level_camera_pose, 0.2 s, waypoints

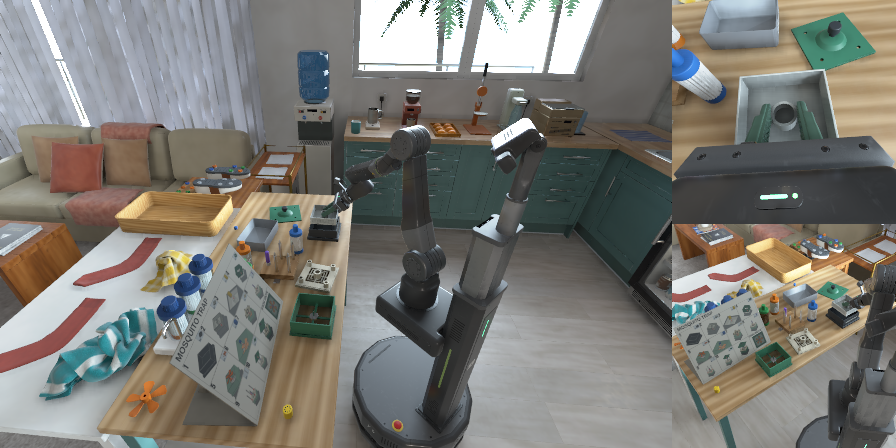R -48 768 1281, -76 65 9, 11 0 99, 32. Base. Camera 876, 0 55 84, 100 0 0
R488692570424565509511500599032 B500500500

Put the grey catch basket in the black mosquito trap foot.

R487695568424565508511500599027
